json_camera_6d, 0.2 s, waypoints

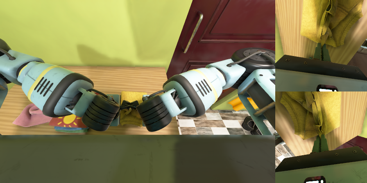R 43 83 441, 1 14 99, 1 -99 14, 3. L -91 81 442, 0 14 99, -1 99 -14, 4. Base. Head 0 56. Camera 486, 0 -56 -83
{"right": {"position": [0.043, 0.083, 0.441], "rotation": [-1.000, -0.011, 0.014, 0.013, -0.990, 0.140], "gripper": 0.003}, "left": {"position": [-0.091, 0.081, 0.442], "rotation": [1.000, 0.014, -0.005, -0.014, 0.991, -0.136], "gripper": 0.004}, "base": [0.000, 0.000, 0.000], "head": [0.000, 0.976]}

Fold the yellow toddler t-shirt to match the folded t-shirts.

{"right": {"position": [0.043, 0.100, 0.448], "rotation": [-1.000, -0.007, 0.021, 0.009, -0.993, 0.114], "gripper": 0.001}, "left": {"position": [-0.092, 0.099, 0.448], "rotation": [1.000, 0.014, -0.005, -0.014, 0.993, -0.118], "gripper": 0.006}, "base": [0.000, 0.000, 0.000], "head": [0.000, 0.974]}
